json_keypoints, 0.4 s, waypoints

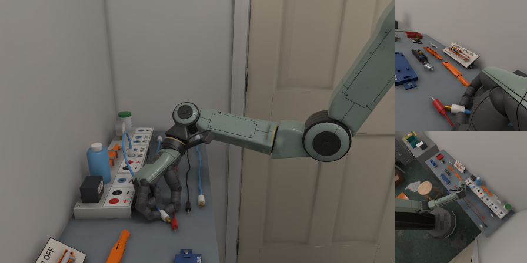R 519 299 0, -32 25 -91, 38 92 12, 1, tips 22 40 128, 25 67 130, 8 53 77, -14 51 68. Base. Camera 106 768 467, 51 -77 -37, -84 -55 0
{"arm": {"points": [558.0, 268.6, 109.3, 515.3, 289.3, -1.4, 523.3, 308.7, 1.1], "thumb": [22.3, 40.0, 128.2], "index": [24.8, 67.5, 129.5], "middle": [8.1, 53.0, 77.3], "ring": [-13.6, 50.9, 68.4]}, "base": [0.0, 0.0, 0.000]}

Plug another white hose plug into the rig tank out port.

{"arm": {"points": [557.7, 268.1, 105.1, 514.7, 289.8, -5.2, 522.4, 308.1, -2.8], "thumb": [25.3, 62.8, 116.2], "index": [29.5, 47.7, 117.4], "middle": [8.1, 54.0, 75.8], "ring": [-13.6, 51.8, 66.8]}}
